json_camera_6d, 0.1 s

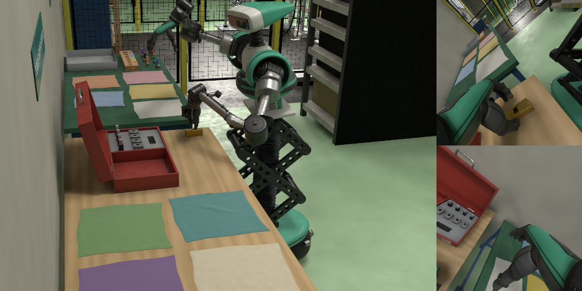R -251 -436 2359, -2 91 41, -98 6 -19, 96, tips 15 -12 123, 21 106 124, 4 106 125, -13 107 122, -28 104 102. L -112 -99 2393, -3 91 42, 29 41 -86, 46, tips 15 -16 124, 24 -77 125, 6 -77 126, -10 -40 66, -21 -39 60. Base. Camera 951, 2 -91 -41
{"right": {"position": [-0.251, -0.436, 2.359], "rotation": [0.193, 0.407, -0.893, -0.981, 0.059, -0.185], "gripper": 0.096, "thumb": [0.015, -0.012, 0.123], "index": [0.021, 0.106, 0.124], "middle": [0.004, 0.106, 0.125], "ring": [-0.013, 0.107, 0.122], "little": [-0.028, 0.104, 0.102]}, "left": {"position": [-0.112, -0.099, 2.393], "rotation": [0.956, -0.099, 0.276, 0.292, 0.409, -0.865], "gripper": 0.046, "thumb": [0.015, -0.016, 0.124], "index": [0.024, -0.077, 0.125], "middle": [0.006, -0.077, 0.126], "ring": [-0.010, -0.040, 0.066], "little": [-0.021, -0.039, 0.060]}, "base": [0.000, 0.000, 0.000]}

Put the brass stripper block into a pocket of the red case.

{"right": {"position": [-0.252, -0.436, 2.359], "rotation": [0.193, 0.407, -0.893, -0.981, 0.059, -0.186], "gripper": 0.096, "thumb": [0.015, -0.012, 0.123], "index": [0.021, 0.106, 0.124], "middle": [0.004, 0.106, 0.125], "ring": [-0.013, 0.107, 0.122], "little": [-0.028, 0.104, 0.102]}, "left": {"position": [-0.113, -0.092, 2.394], "rotation": [0.957, -0.102, 0.270, 0.288, 0.409, -0.866], "gripper": 0.046, "thumb": [0.015, -0.016, 0.124], "index": [0.024, -0.076, 0.125], "middle": [0.006, -0.077, 0.126], "ring": [-0.010, -0.040, 0.066], "little": [-0.021, -0.039, 0.060]}, "base": [0.000, 0.000, 0.000]}
